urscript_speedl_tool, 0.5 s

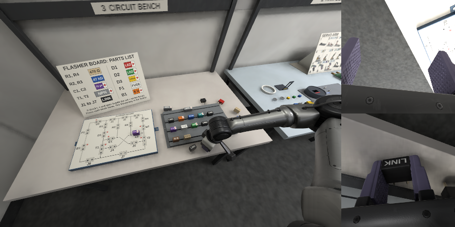R 191 559 229, 0 100 0, -74 0 -68, 32. L -564 289 66, 0 100 0, 43 0 90, 94. Base. Head -25 52. Camera 553, 0 79 62, 100 0 0

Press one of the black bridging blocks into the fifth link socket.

speedl(in_tool([0.004, -0.013, -0.100, 0.00, 0.00, 0.05]), a=5) # right
rq_move(255) # right
speedl(in_tool([0.000, 0.000, 0.000, 0.00, 0.00, 0.00]), a=5) # left
rq_move(0) # left
set_base([0.000, 0.000, 0.000])
set_head([0.00, 0.00])
